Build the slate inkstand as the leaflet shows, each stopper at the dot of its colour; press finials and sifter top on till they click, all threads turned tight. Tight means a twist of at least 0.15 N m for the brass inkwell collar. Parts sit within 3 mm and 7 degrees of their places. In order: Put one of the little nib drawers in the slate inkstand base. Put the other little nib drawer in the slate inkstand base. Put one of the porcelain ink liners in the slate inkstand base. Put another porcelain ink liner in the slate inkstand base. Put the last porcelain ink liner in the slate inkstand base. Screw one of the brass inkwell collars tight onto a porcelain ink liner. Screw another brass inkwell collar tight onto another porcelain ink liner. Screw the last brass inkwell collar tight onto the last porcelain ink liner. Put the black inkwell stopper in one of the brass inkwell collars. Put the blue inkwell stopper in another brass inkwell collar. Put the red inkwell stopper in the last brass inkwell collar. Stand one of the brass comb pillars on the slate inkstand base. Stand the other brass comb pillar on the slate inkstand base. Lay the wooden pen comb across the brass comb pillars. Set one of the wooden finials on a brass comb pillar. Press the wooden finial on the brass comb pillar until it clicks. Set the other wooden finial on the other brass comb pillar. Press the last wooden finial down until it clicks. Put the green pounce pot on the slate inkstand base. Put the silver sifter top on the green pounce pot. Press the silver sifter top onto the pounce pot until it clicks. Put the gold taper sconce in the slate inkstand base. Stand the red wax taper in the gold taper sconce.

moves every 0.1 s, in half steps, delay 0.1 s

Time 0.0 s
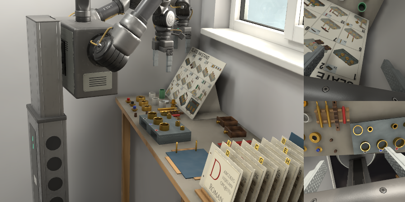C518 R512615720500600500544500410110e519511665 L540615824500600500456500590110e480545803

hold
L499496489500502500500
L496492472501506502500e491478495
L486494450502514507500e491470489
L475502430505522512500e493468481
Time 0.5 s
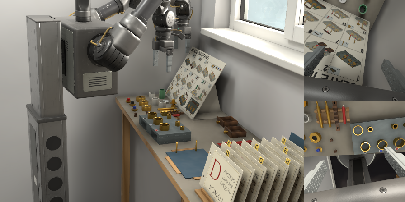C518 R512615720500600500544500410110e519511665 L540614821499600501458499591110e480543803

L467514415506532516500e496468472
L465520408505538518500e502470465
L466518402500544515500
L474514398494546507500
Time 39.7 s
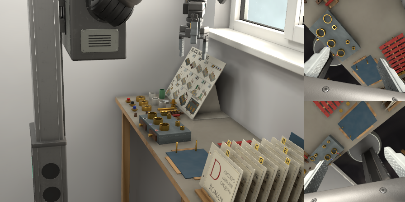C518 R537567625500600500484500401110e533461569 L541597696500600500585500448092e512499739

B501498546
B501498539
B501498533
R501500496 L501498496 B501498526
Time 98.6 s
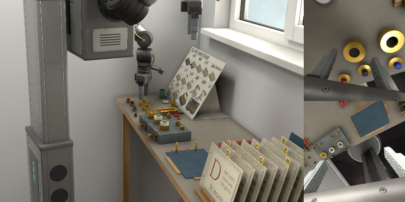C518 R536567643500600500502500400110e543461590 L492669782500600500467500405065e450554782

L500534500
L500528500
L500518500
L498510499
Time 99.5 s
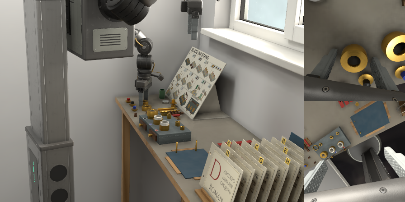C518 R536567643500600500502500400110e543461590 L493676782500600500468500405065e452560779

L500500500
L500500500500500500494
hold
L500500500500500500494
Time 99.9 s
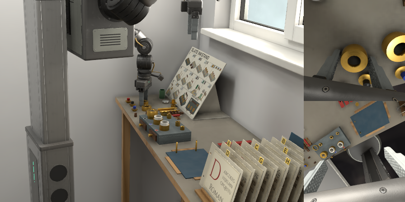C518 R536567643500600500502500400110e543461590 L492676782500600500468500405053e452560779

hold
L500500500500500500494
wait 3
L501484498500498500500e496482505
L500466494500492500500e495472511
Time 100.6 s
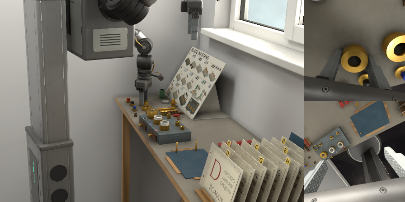C518 R536567643500600500502500400110e543461590 L492676782500600500468500405047e452560779

L505450476500480500500
L507448456500466500500
L510452438500454500500
L511460428500446500500
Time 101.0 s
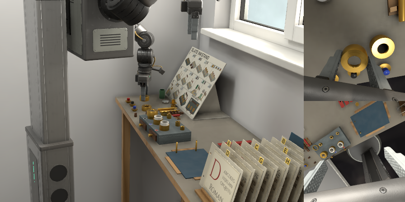C518 R536567643500600500502500400110e543461590 L493667776500600500485500401047e450554782

L514466423500442500500
L514472425498438499500
L513478429498436499500
L510482430500436500500
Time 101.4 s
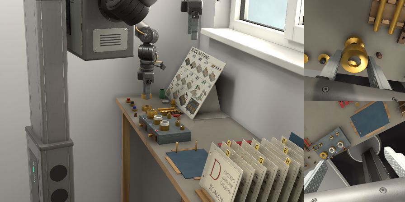C518 R536567643500600500502500400110e543461590 L496660761500600500527500404047e451554781

L511484428500434500500e534506485
L512484431499434502500e534510483
L512484433499432502500e535512481
L510488432500432500500e533516481
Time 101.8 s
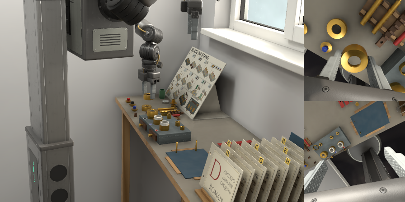C518 R536567643500600500502500400110e543461590 L499657746500600500568500426047e457556779

L512488433500432500500e535514479
L512488433500432500500e538516476
L512490433500432500500e541514473
L512490431500434500500e548504470
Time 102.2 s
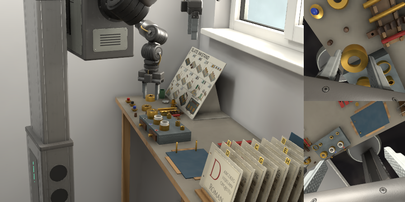C518 R536567643500600500502500400110e543461590 L501654733500600500594500466047e464559774

L512490431500434500500e556494466
L512490431500434500500e559490463
L510492430500434500500e561490457
L511492426498434501500e562488452
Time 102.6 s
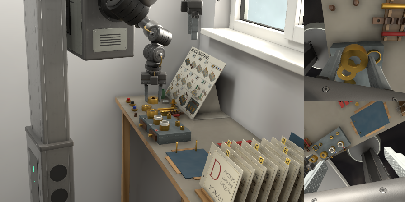C518 R536567643500600500502500400110e543461590 L504652718500600500599500512047e475559767

L512494424498436501500e562490445
L515496421500440500500e559500440
L514498419500444500500e562496433
L513500422500448500500e555498433
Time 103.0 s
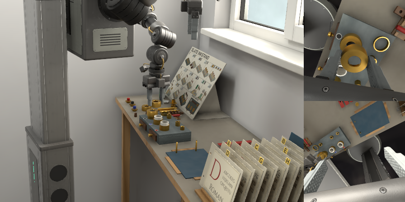C518 R536567643500600500502500400110e543461590 L506652702500600500585500553047e488557757

L512502433500458500500e543504440
L509508442500468500500e529516450
L504516464500480500500e513522470
L502522486e503520484
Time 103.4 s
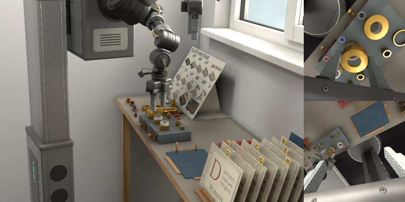C518 R536567643500600500502500400110e543461590 L509653689500600500567500574047e497558744

L501514498e499510498
Le500502500
hold
hold
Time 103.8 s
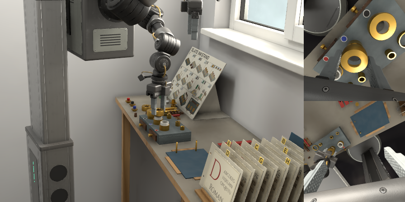C518 R536567643500600500502500400110e543461590 L509655689500600500565500576047e497561742

L500508500
L499514502
L499516502
L502514501
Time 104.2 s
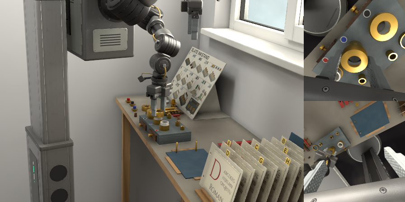C518 R536567643500600500502500400110e543461590 L509657689500600500566500576047e497562742

L500512500
L500510500
L500510500500498500500
L500510500
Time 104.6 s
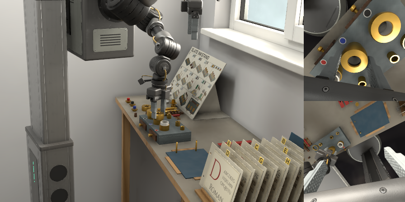C518 R536567643500600500502500400110e543461590 L509660689500600500565500576047e497564742

L498510499
L498510499500508500500
L500506500500546500500
L500504500500588500500e510484495
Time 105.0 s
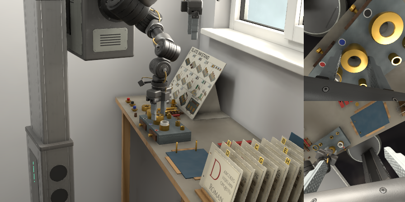C518 R536566643500600500502500400110e543461590 L509661689500600500569500573047e496565741

L500504500500610500500
L500504500500616500500e515474490
L500504500500618500500
L500504500500616500500
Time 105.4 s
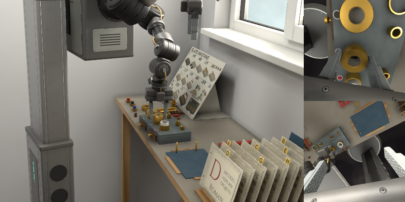C518 R536567643500600500502500400110e543461590 L509661689500600500600500506047e499561740

L500504500500616500500e517474486
L500504500500618500500
L500504500500616500500e506490495
L500504500500618500500
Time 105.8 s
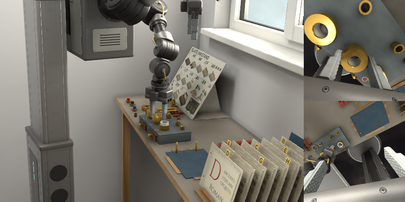C518 R536567643500600500502500400110e543461590 L509662689500600500572500431047e502556738

L500504500500616500500e500502500
L500502500500616500500e500502500
L500502500500616500500e498506501
L500502500500618500500e498504501
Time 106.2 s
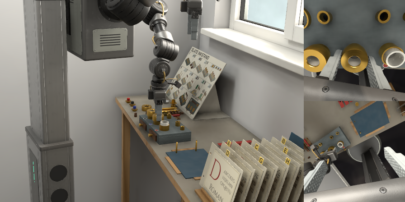C518 R536567643500600500502500400110e543461590 L509662689500600500499500400047e502555737

L500502500500616500500
L500502500500616500500e500500500
L500502500500616500500e501502498
L500502500500614500500e498506501
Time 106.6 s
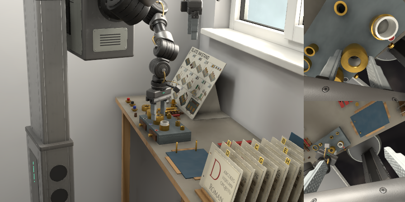C518 R536567643500600500502500400110e543461590 L509662689500600500426500433047e502555737

L500502500500614500500
L500502500500612500500e498506499
L500502500500598500500
L500502500500576500500
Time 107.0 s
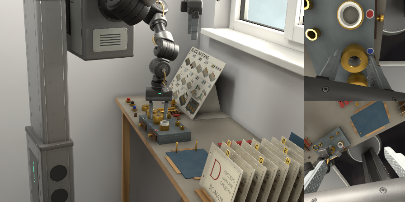C518 R536567643500600500502500400110e543461590 L509662689500600500400500506047e502555737

L500502500500544500500
hold
hold
hold
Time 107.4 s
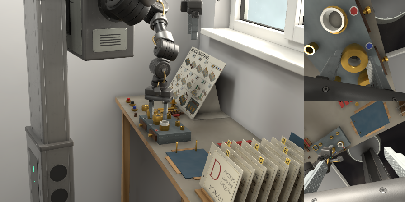C518 R536567643500600500502500400110e543461590 L509662689500600500405500533047e503554737

L500502500500500500510
hold
hold
hold
L500500500500474500500
